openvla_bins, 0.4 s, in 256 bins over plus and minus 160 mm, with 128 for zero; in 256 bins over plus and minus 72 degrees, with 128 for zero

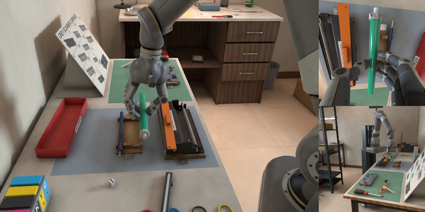R -48 10 860, -13 86 49, -99 -7 -14, 16, tips 0 -17 174, 30 22 178, 0 22 178, -30 22 178. Camera 547, 2 -86 -51

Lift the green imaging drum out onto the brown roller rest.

111 160 145 129 128 127 2 128 128 128 128 128 128 128 128 128 128 128 128
